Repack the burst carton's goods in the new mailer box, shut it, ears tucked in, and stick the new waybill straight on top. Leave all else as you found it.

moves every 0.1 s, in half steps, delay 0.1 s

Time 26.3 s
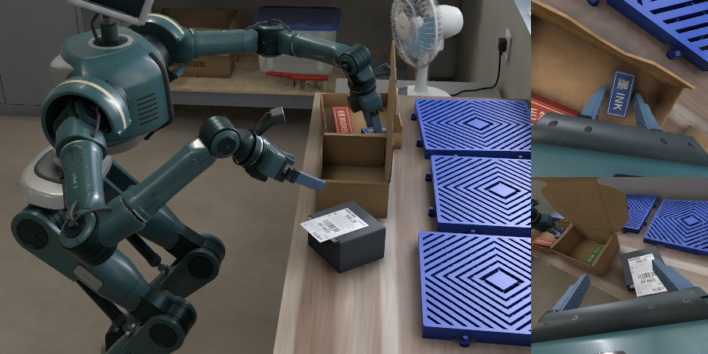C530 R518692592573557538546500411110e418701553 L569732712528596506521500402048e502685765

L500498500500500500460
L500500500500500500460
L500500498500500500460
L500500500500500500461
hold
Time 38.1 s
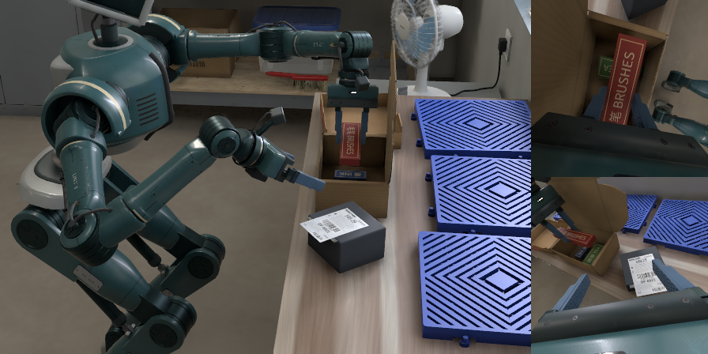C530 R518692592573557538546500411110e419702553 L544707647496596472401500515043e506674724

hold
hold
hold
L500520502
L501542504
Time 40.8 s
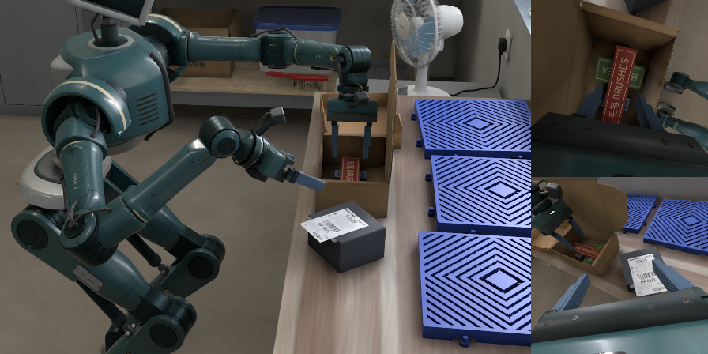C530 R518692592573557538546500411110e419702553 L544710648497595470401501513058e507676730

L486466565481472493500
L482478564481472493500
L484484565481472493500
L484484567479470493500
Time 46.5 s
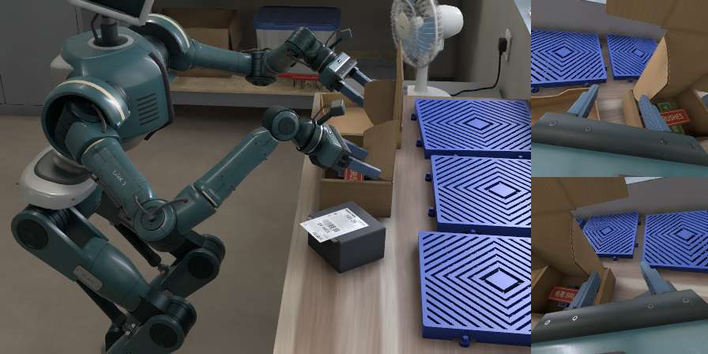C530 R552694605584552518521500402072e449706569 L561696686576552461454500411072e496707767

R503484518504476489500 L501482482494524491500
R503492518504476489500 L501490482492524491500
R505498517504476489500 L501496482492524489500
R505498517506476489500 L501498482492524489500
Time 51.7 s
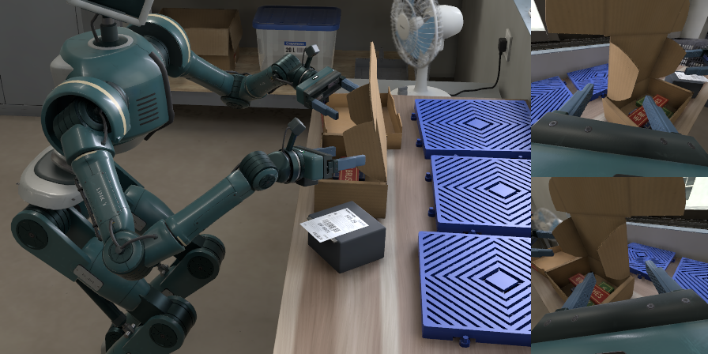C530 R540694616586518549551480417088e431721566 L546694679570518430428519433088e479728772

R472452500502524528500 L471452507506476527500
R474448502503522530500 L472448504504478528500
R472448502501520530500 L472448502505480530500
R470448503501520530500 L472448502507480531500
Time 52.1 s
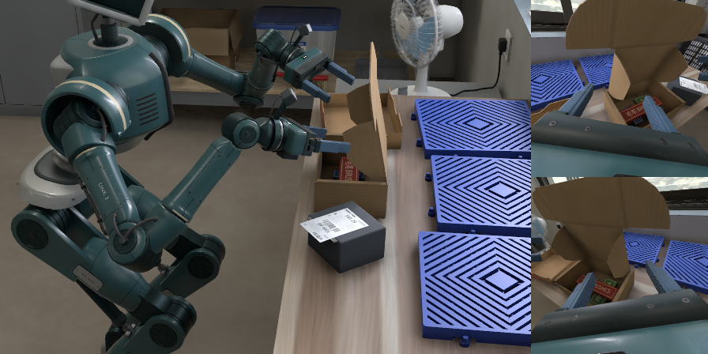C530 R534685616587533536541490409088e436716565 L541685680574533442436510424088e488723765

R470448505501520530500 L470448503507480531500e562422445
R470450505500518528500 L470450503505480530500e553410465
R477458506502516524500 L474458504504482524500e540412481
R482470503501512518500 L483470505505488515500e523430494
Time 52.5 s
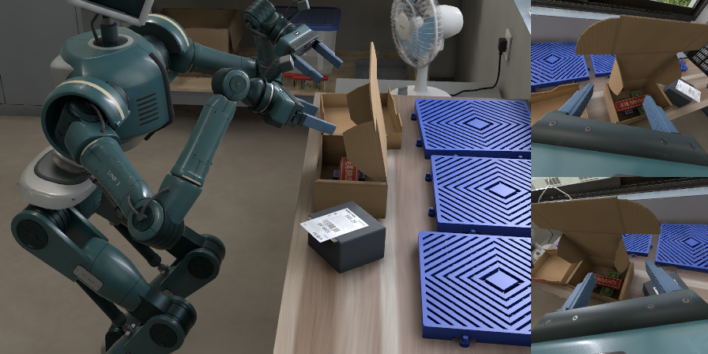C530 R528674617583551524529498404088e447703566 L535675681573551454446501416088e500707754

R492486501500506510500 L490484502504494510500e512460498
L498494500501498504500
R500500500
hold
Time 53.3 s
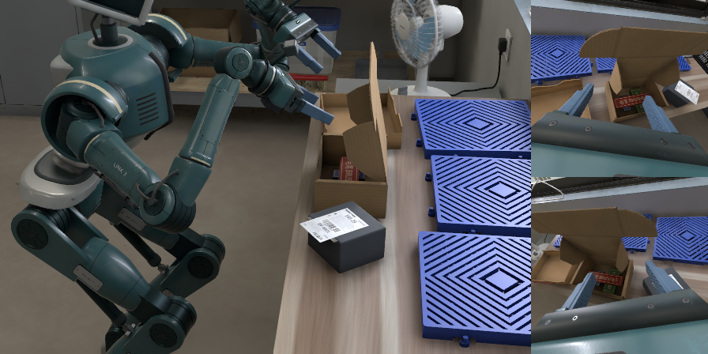C530 R531667617579558521526500403088e456693570 L537668679570558459449500414088e504691754

R572438507496498515500 L570434481506502511500
R578432508494496515500 L575430478506504513500
R580436507494496515500 L575432478506504513500
R581452509494498515500 L575448476508504513500
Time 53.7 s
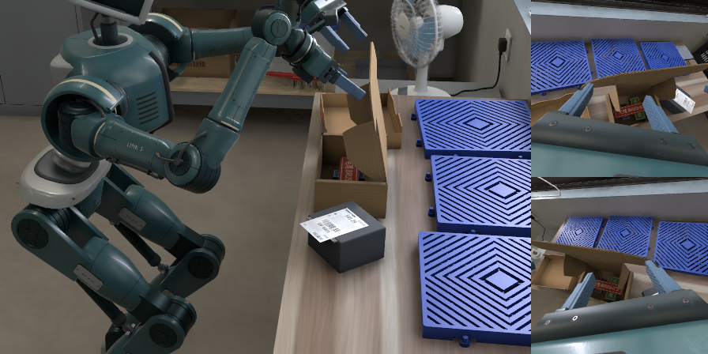C530 R545655618572566521528500404088e465680578 L550656675564566460447500415088e506678749

R579476510494500515500 L575468474508502515500
R571514511495500517500 L569510473508502515500
R562550510493500517500 L561546474508500515500
R556570511493500517500 L555572475510500515500
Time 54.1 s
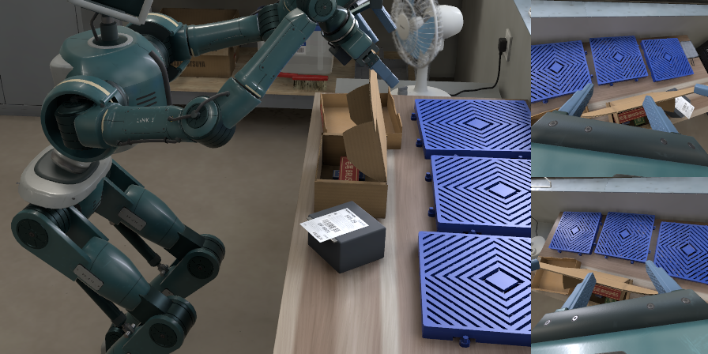C530 R560653620563576519529501404088e472664593 L565653669555575464446500416088e506665736

R545572513494500515500 L543572477510500515500
R504552512496500511500 L504556485508500509500
R461532508e497554466 L459534498503500504500
R432522505500502500500 L430524507
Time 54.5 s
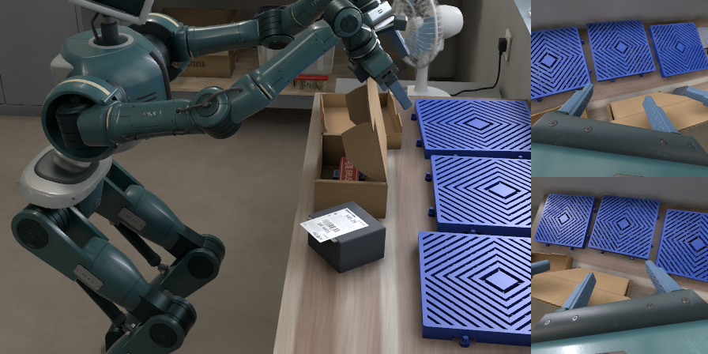C530 R565665622555582517529500404088e475663602 L569666666549582469446500416088e506666729

R420530507502502498500 L420528509
R415538503501502496500 L417538513500498498500
R416544493503504493500 L421544523497496494500e499544567
R421550486504506489500 L426550530494494491500e494530586
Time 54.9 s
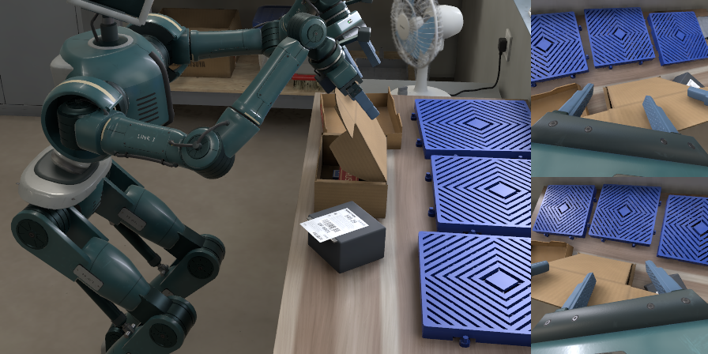C530 R546673624558580516527499404088e469682585 L551673669551580469448500415088e507679743

R425556486506508485500 L430556530492492487500
R429560489506510485500 L431560523492490487500
R435566496504512487500 L434566517494488489500
R438574502503512491500 L437574512497488492500
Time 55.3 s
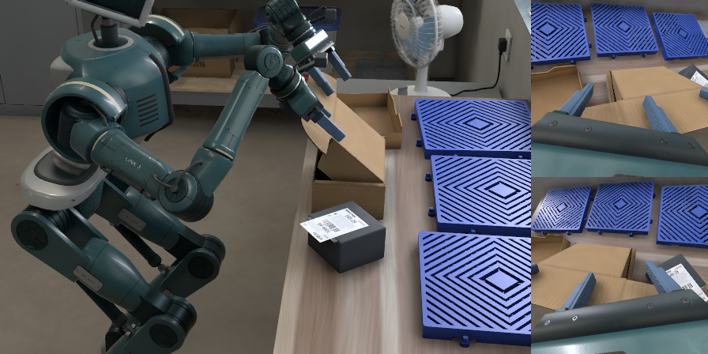C530 R531686622568572513519500402088e458698574 L537686675561572468454500411088e505687756

R444578505501510496500 L444580507499488496500
R450582504500510500500 L453584508500488498500e488522524
R460588504500512500500 L459590507500488500500e487524522
R468584505506512499500 L466586505496488501500e486536516
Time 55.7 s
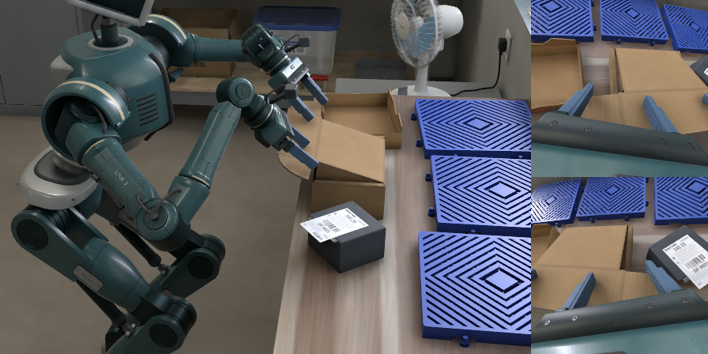C530 R521701623570571509512500401088e450706570 L527701677565570472461500408088e503693760

R481566505518510499500 L478568500485490505500
R488542504528510500500 L487544496474490504500
R493526507532512499500 L493528493468488505500
R494520511532512499500 L492520489467488507500
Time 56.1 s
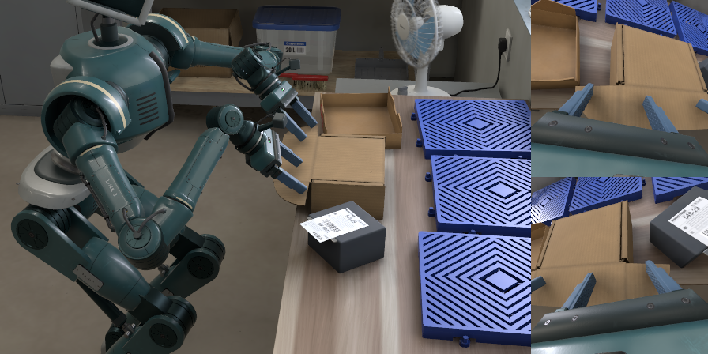C530 R518713624572568513504514401089e440716568 L523713677566568468469486406088e499701764

R494518515535514501500 L492518487467488509500
R497514517533514501500 L492514485471488509500
R496510515527510502500 L494512487475488506500
R498506511518508501500 L494508489483492505500
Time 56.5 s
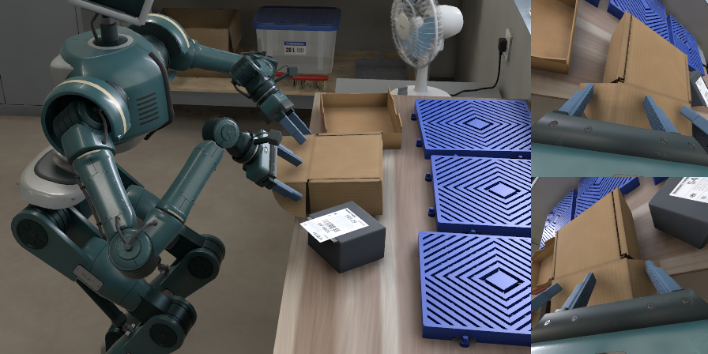C530 R517716627574564521495536407089e434722569 L522716674565564459479464409088e495709767

R499506508 L497506492490496504500
hold
hold
R500500500
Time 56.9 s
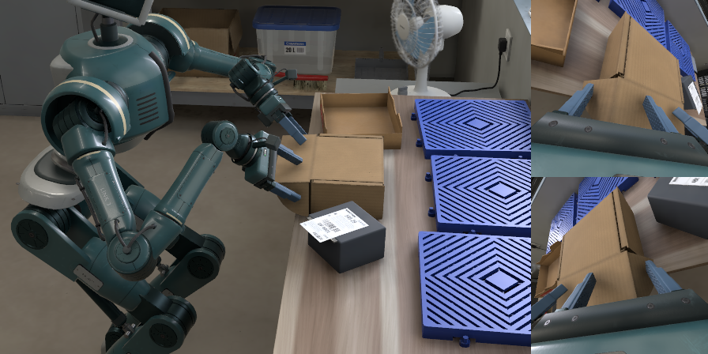C530 R516717628574563523492542409088e433724570 L521717673565562457483457411088e494711767

R500500500504500499500 L498502498
R496502501508502501500 L492504491496498503500
R494504503512502500500 L489504483488496504500
R495506505518502501500 L489506483485496505500
R495508507520504501500 L492506485482496503500
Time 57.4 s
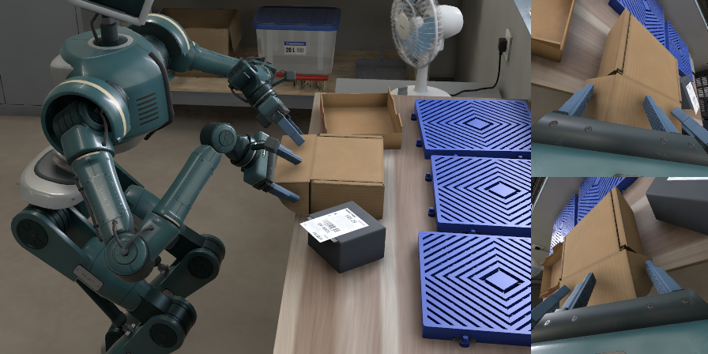C530 R516717629575561526492547412088e430726570 L519717671565561455485452413088e493714765

R497508507518504499500 L494508487484498503500
R499506506512502500500 L497506492488498504500
R501502504 L500504498494500503500
hold
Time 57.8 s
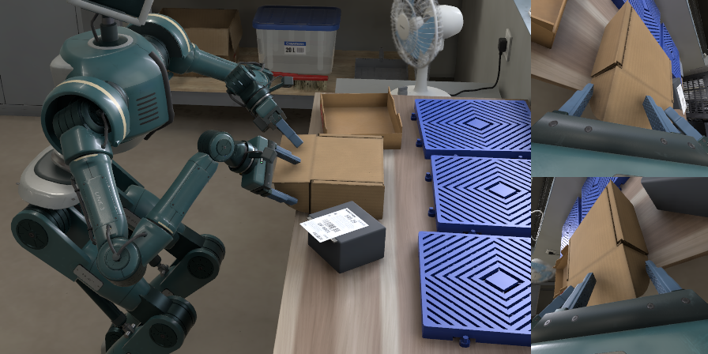C530 R515719630575558531490556418088e428728570 L518718669564558450488444418088e492716766

hold
R500502500 L500502500
R500504500498500500500 L502504500
R500506500496500501500 L502506500
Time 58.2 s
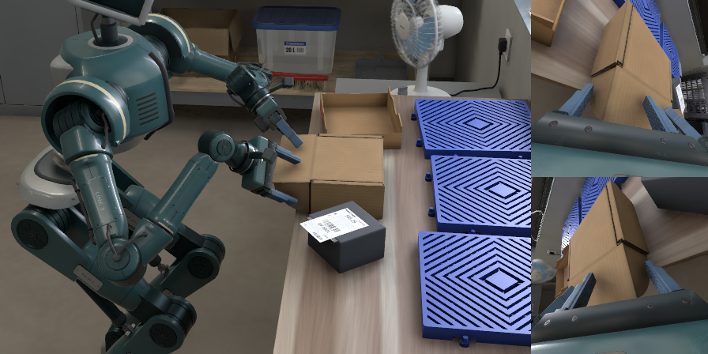C530 R515719630575558531490556418088e428728571 L518718669564558450488443419088e491717766

R502504500
hold
hold
R500502500498500500500
hold
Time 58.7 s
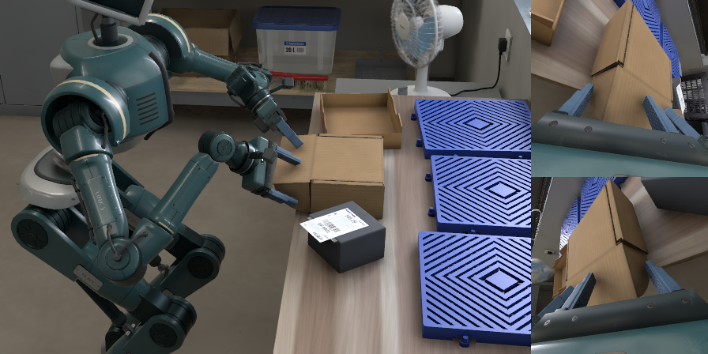C530 R515719630575559530490555417089e428728571 L518719669564558449488443419088e491717766

R500502500498500500500 L500504500
R500504500 L500506500
R502506500 L502506500
L502506500
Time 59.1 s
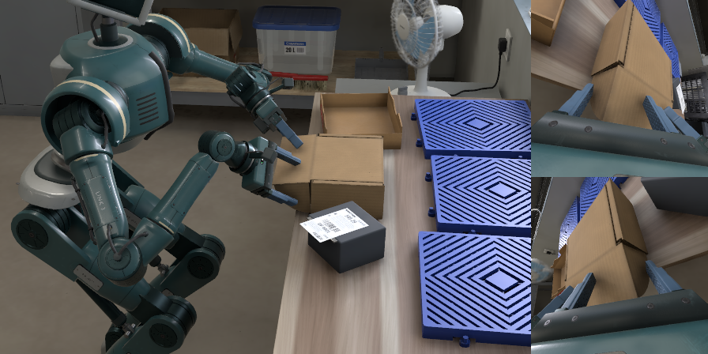C530 R515720630575559530490555417089e428728571 L518719669564558449488443419088e491717767

hold
hold
R500504498
R501504496 L502504502
R501504496496500501500 L503504504504498499500
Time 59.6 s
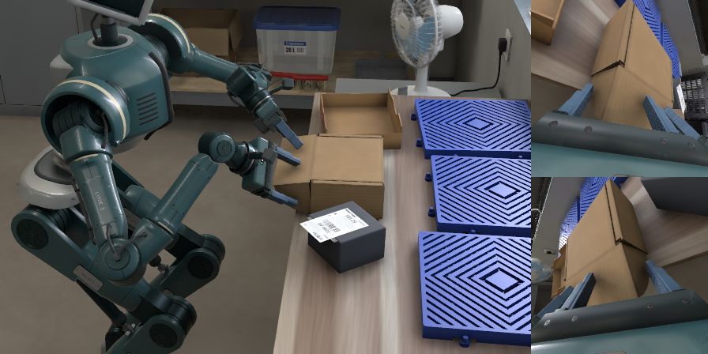C530 R515720630575559530490555417089e428728571 L518719669564558449488442419088e491717767

R501504494492500501500 L503504506508498499500
R501502494486500502500 L503502506516500499500
R501502492480502503500 L503502508522500498500
R501502494484502503500 L503502506
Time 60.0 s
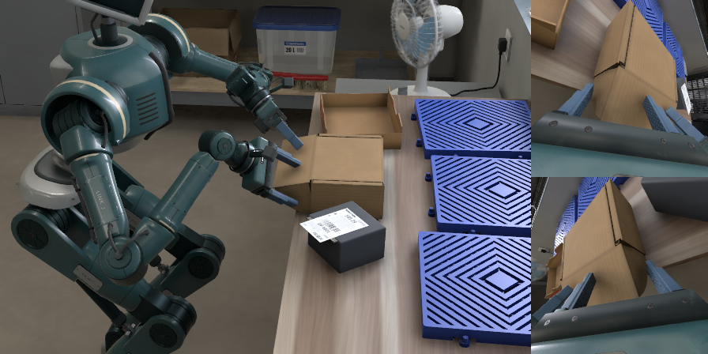C530 R515720629575562525490548413089e430727570 L518719670565561455487450414088e493715764

Le507490495
hold
hold
R502502498 L501484520502498500472
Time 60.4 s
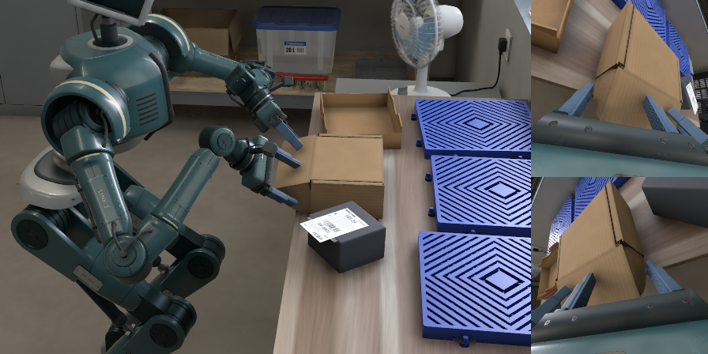C530 R515720629575562523489545411089e431727570 L518719670565562456487452413088e494714764

R502500500496500501500 L500462536
R502500502494500499500 L499430531502502500500
R502500502492500499500 L504412510502506500500
R502500502492500501500 L521428476504518499500
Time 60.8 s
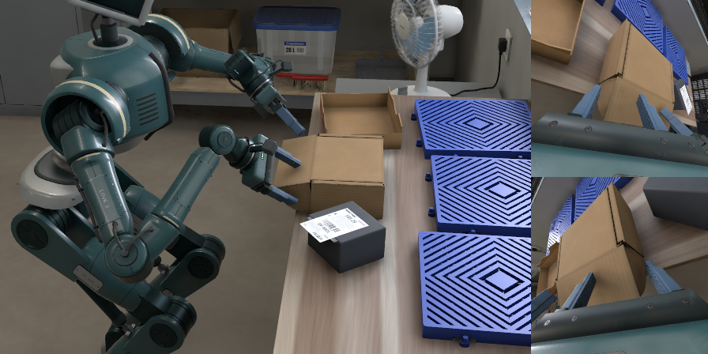C530 R515719629575562522490544411088e432727571 L518709676565562456486453413061e494710767

R502500500490500502500 L541460451504530497500
R502502500490500502500 L551484439505534495500
R502502500490502502500 L551492437505536495500
R502504500488502502500 L550496435505536495500
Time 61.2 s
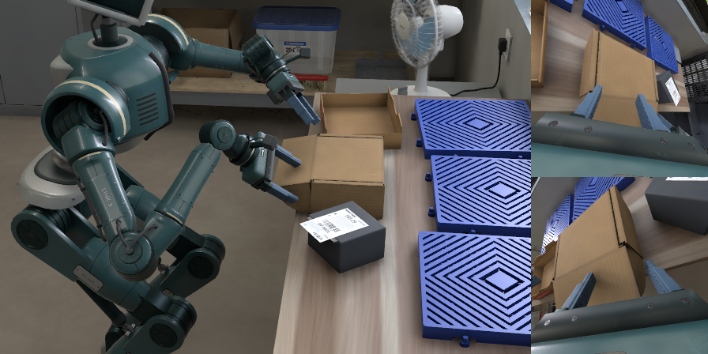C530 R515718629575564517489538408088e435725571 L527701664555563445464458417060e500704761

R502504500488500502500 L552496435505536495500
R504504499488500504500 L552498435505536495500
R504504499490500504500 L551498437505536495500
R504504499490500502500 L551498439505536495500
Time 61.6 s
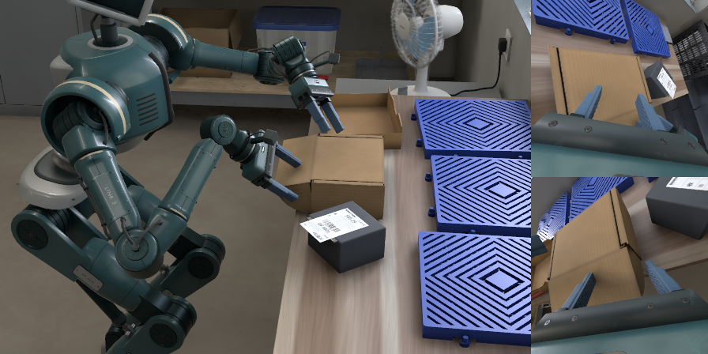C530 R515718628574566513489532406088e437724571 L536700652542564436445462426060e502702754

R502506498488500502500 L551498437505536495500
R502506498488500502500 L551498437505536495500
R502506498488500504500 L551498437505536495500
R504506497488502504500 L553498439505536495500
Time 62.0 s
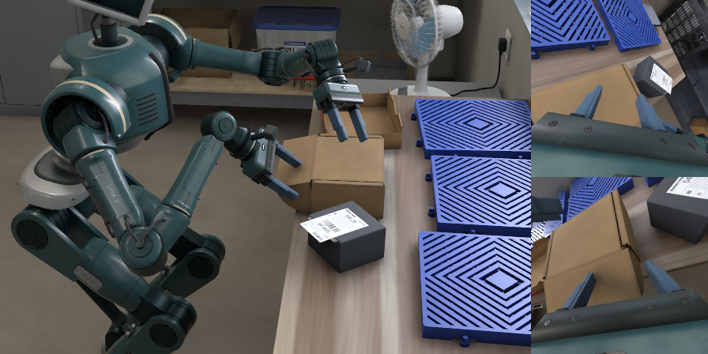C530 R515717628574567509489525404089e439723572 L548699637524566429424467444060e506695738

R504506497488502504500 L551504439505534495500
L546530444503526495500
R504506497492500501500 L541556451503518495500
R504506497492500501500 L525568470
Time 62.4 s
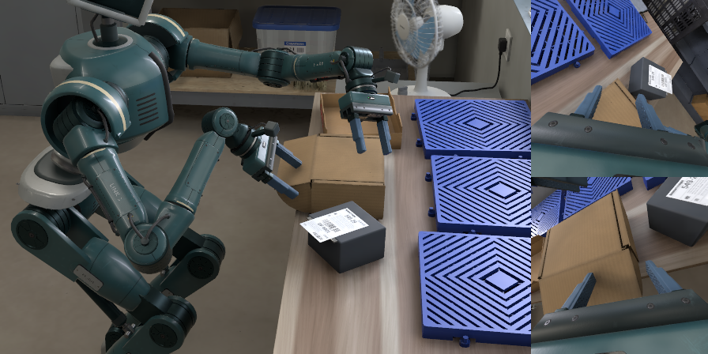C530 R516717628574567506489521403089e441722573 L557704625511568427413471460060e505690720

R502506498492500503500 L508560485
R502512500488498504500 L494546499
R502516500485496505500 L486524500500500500500
R502518502483494505500 L488510502
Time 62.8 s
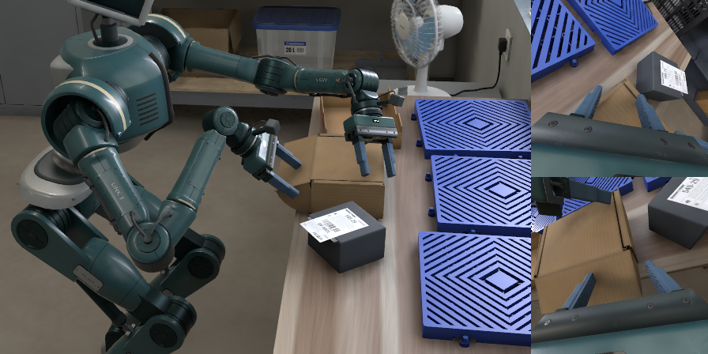C530 R516718628573568504490516402088e442721573 L556713623511568427413472461060e504693719

R502522502481492505500
R506528501481490505500
R508534501483490507500
R514534500486490504500
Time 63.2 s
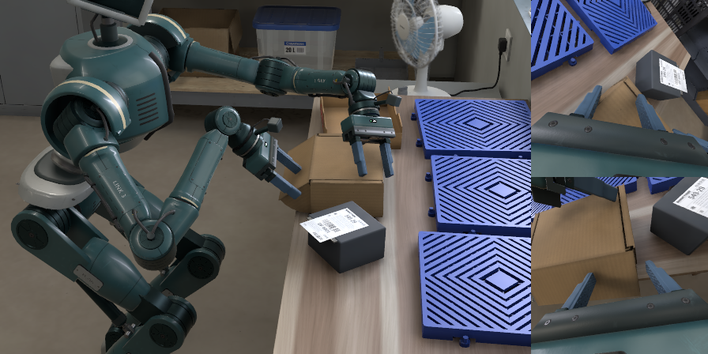C530 R517720629572569501497504400088e444720573 L556712623511567427412472461061e504695721

R518536497490490504500
R524538496
R530542495495498507500
R530540495
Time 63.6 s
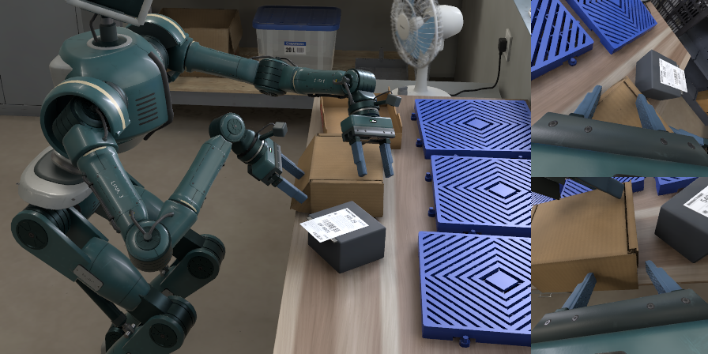C530 R519725629571570504504502400089e442720572 L556713623511567427412472461062e504695721

R533520491
R531506493
R529502493
R521500495
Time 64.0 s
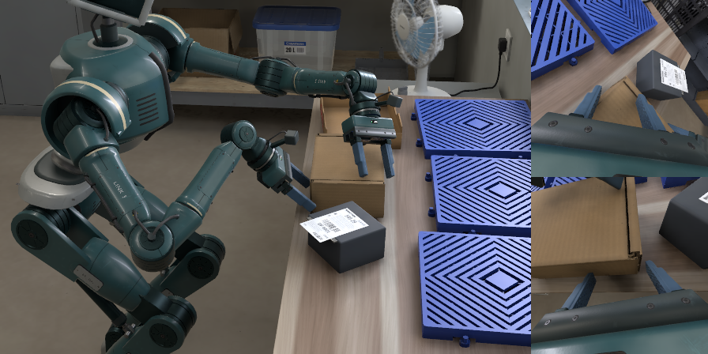C530 R524728628570571504504501400089e443721573 L556713623511567427412472461062e504695721

hold
hold
R493494495 L497500496
R472490492501506496500 L503492495
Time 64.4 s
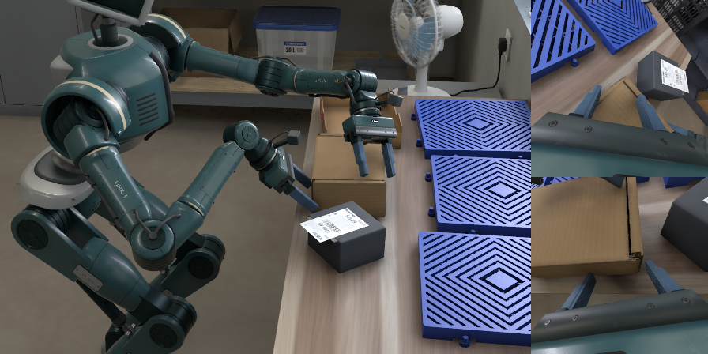C530 R524728628570572504505500400089e444720573 L557713623511567427412472461062e504695721

R459480482511502492500 L506464497
R460466466522500488500 L499442508500498498500
R465460449531496491500 L488442536501494492500
R474462441532492495500 L479458568502488486500
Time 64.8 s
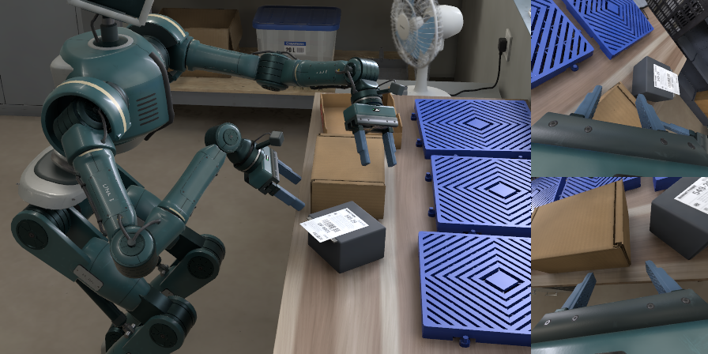C530 R516723623574567511504511401088e435720567 L557704624512567427412473460060e505690720

R483468434531490503500 L474472587501486482500
R491476431530488509500 L470478592501486480500
R496480426529488516500 L471480594501486480500
R498482427527488518500 L470480592501486480500
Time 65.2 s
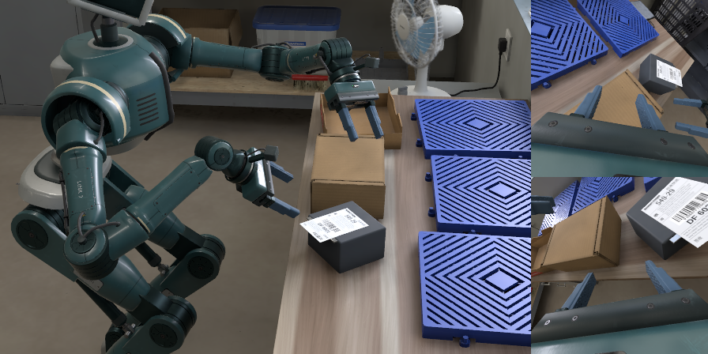C530 R513716607569565534511536407088e415710555 L551698645531564430415487450060e505694747

R496482428529486518500 L470478592501486480500
R496482428529486518500 L472478588501486482500
R496482428527486518500 L477482573500488486500
R497480430527486518500 L484490553500492490500
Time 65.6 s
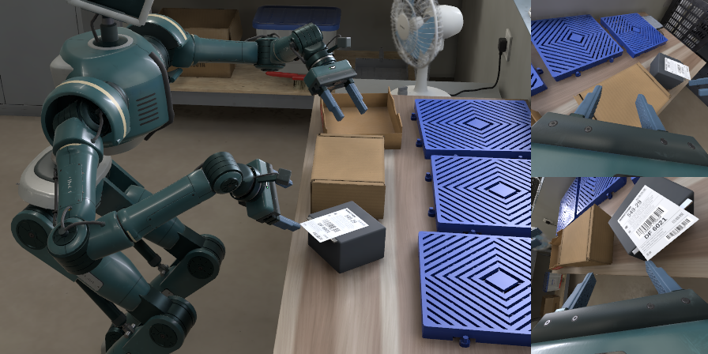C530 R512712593558564551514554417088e412706553 L546693661545559433419497442060e502695762

R497482430529486518500 L491496530501496494500
R496480428529486518500
R496480428527486518500
R497480432525486518500
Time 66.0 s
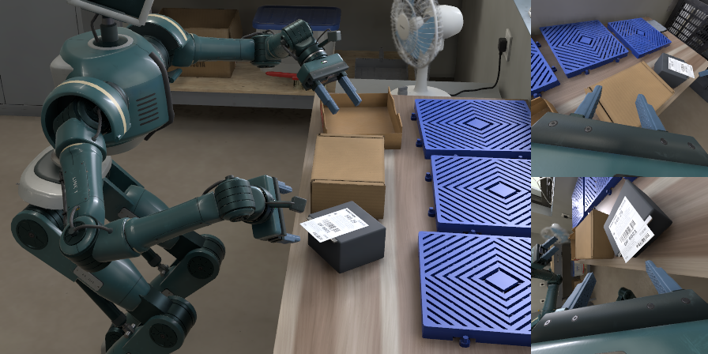C530 R511706576543556571514574434088e420705554 L544693667550557435420500440060e499695769

R497486444521490515500
R500490460516492512500
R498494478509496507500
hold
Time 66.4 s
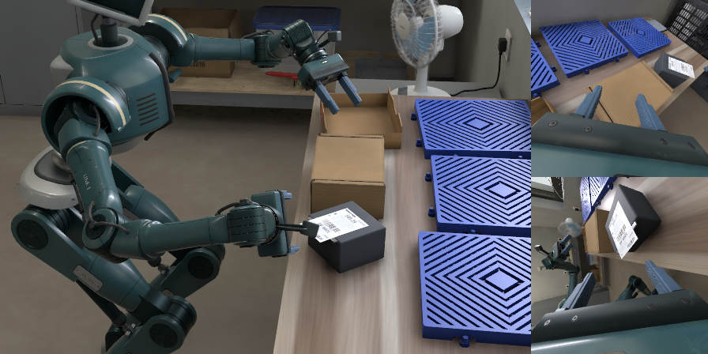C530 R510704567534549580512583445088e428702556 L544693667549557435420500440060e499695768

hold
hold
R505508503505504507460 L500500500500500500460
R505514505512510514460 L500500500500500500460
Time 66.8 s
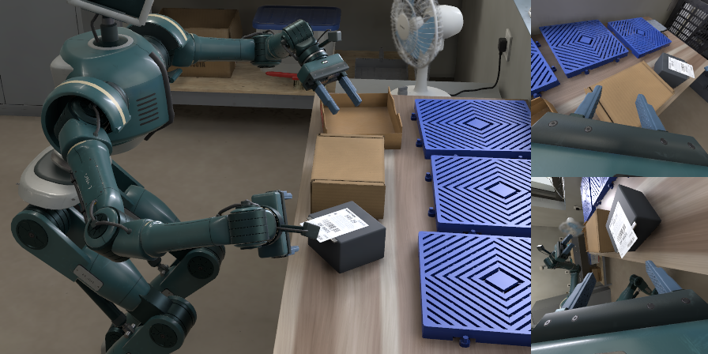C530 R510703567534549580511583445088e429702556 L544693667549557435420500440059e499695768

R508518509519514519460 L500500500500500500461
R508520511522516521460
R510522513524518524463
R510522513524518524500
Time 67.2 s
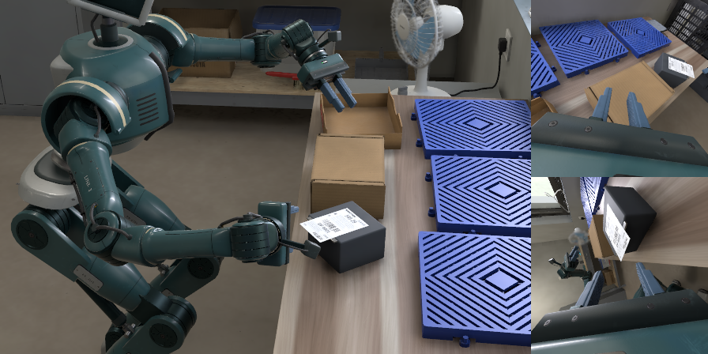C530 R512708569536542583493590457053e428705556 L544693667549557435420500440024e499695768

R510522513524518524500
R512522512522518523500
R516518514519516519500
R521516515515512516500
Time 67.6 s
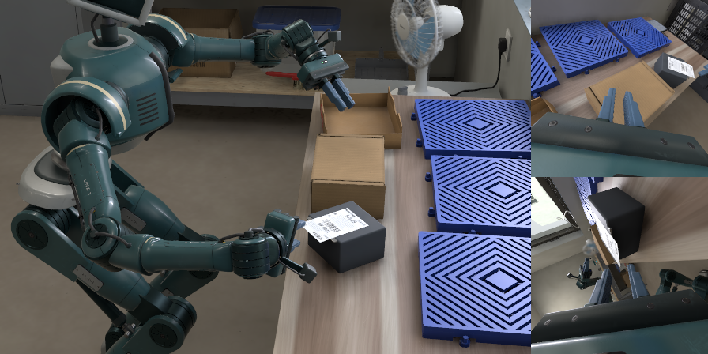C530 R514712571540534585473593476030e426709557 L544693667549557435420500440016e499695768

R525512516509506509500
R529506516
R527502516
R523502515
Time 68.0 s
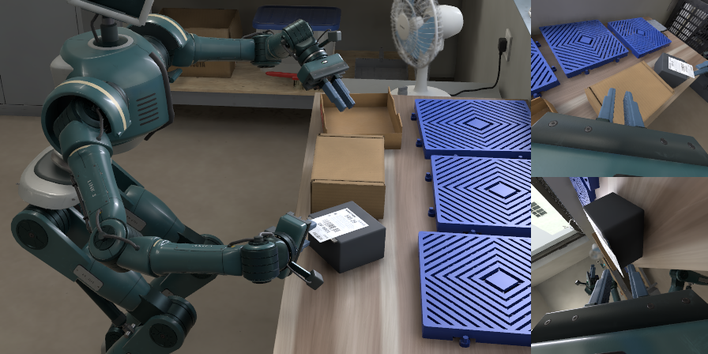C530 R520714575542531585467593483030e430710560 L544693667549557435420500440016e499695768

R513502508
hold
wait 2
R500500500500500500470
hold
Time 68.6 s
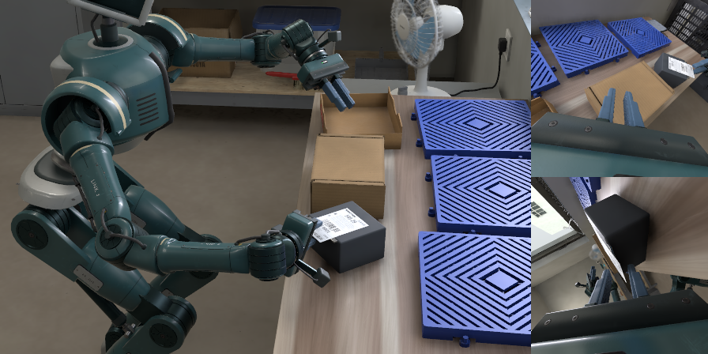C530 R522714576542531585467593482030e432711560 L544693667549557435420500440016e499695768

hold
hold
hold
hold
